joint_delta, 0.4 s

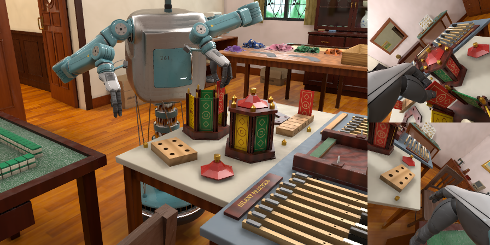R joints 24 59 -10 124 47 -82 34, 474 -346 150, 0 0 -100, 100 0 0, 96, tips 15 -12 123, 21 106 124, 4 106 125. L joints 114 13 -106 100 67 -95 120, 529 65 219, 6 3 -100, -84 -54 -7, 0, tips 15 -39 125, 21 -54 126, 4 -54 126. Torso joints 279. Base. Camera 1723 -533 544, -88 32 -34, 35 94 -1

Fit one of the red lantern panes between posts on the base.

R500500500500500501500500 L444488458493445532539500t500497499i500502499m500502499 B500500500
